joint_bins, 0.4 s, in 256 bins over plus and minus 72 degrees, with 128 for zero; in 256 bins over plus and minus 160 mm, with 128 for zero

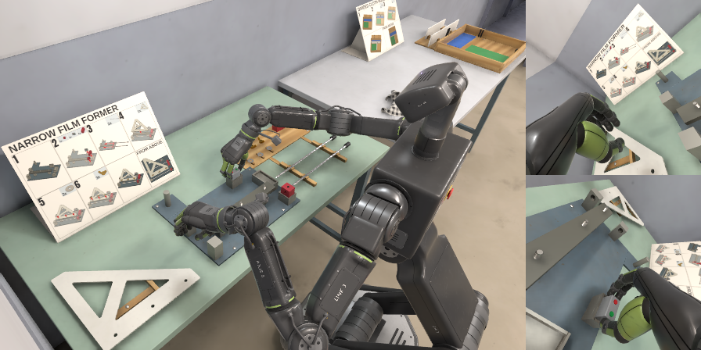R joints 72 2 -64 60 75 -67 -39, 571 98 67, 16 -3 -99, 10 99 -1, 35, tips 16 21 124, 24 71 125, 7 71 124, -10 42 56, -22 41 51. L joints -5 57 37 130 51 -81 14, 415 450 190, 33 18 -93, -94 -3 -34, 18, tips 15 -30 124, 21 -63 125, 4 -63 126, -12 -64 122, -28 -66 110. Torso joints 365. Base. Camera -91 891 980, 42 -62 -67, -80 -59 5

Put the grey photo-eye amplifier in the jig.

127 128 128 127 128 129 127 50 130 140 122 127 121 125 128 121 125 128 128 128 128 128 128 128 128 128 128 128 128 128 48 128 128 128 128 128 128 128 128 128 128 128 128 128 128 128 128 128 128 128
